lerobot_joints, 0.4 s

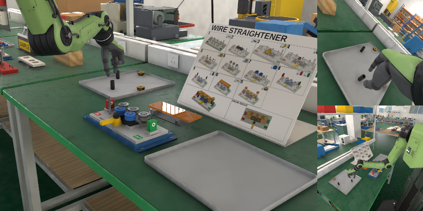R joints 11 7 86 -61 12, 551 -225 78, 0 0 -100, 98 -19 0, 17, tips 15 24 124, 15 70 126, 6 43 74, -10 40 66. Torso joints 851. Base. Camera -651 -690 423, 91 21 -35, 23 -97 1
{"j1.pos": 10.8, "j2.pos": 7.4, "j3.pos": 85.9, "j4.pos": -60.7, "j5.pos": 12.1, "grip.pos": 18, "thumb_x.pos": 15.2, "thumb_y.pos": 24.0, "thumb_z.pos": 124.2, "index_x.pos": 15.3, "index_y.pos": 69.7, "index_z.pos": 125.7, "middle_x.pos": 6.5, "middle_y.pos": 43.0, "middle_z.pos": 74.1, "ring_x.pos": -9.8, "ring_y.pos": 40.2, "ring_z.pos": 66.0, "t1.pos": 851.3, "forward.pos": 0.0, "left.pos": 0.0, "turn_left.pos": 0.0}

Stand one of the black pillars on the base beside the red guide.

{"j1.pos": 10.8, "j2.pos": 7.4, "j3.pos": 85.9, "j4.pos": -60.6, "j5.pos": 12.1, "grip.pos": 18, "thumb_x.pos": 15.1, "thumb_y.pos": 24.0, "thumb_z.pos": 124.2, "index_x.pos": 15.2, "index_y.pos": 69.6, "index_z.pos": 125.7, "middle_x.pos": 6.5, "middle_y.pos": 43.1, "middle_z.pos": 74.3, "ring_x.pos": -9.8, "ring_y.pos": 40.2, "ring_z.pos": 66.1, "t1.pos": 851.2, "forward.pos": 0.3, "left.pos": 0.0, "turn_left.pos": -0.2}
